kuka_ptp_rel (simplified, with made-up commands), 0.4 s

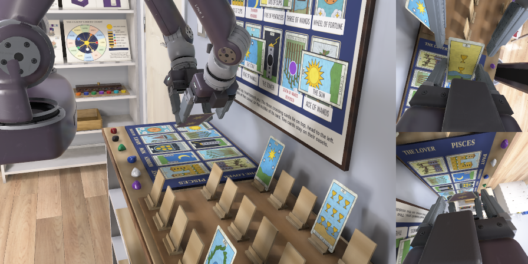R joints -6 24 34 88 53 47 50, 445 -19 189, -5 59 -81, -100 -6 1, 87. L joints -6 21 41 89 57 40 -129, 442 31 164, 2 -54 -84, -100 -6 2, 70. Torso joints 754. Base. Camera 109 -901 481, 33 88 -34, 94 -34 2

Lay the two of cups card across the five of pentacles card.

R: PTP_REL {A1 2.04, A2 -2.84, A3 -1.51, A4 -1.05, A5 -7.83, A6 -2.19, A7 -7.14}
L: PTP_REL {A1 3.53, A2 -3.82, A3 0.11, A4 2.97, A5 -3.23, A6 -0.95, A7 -0.52}
L: GRIP(68.6)
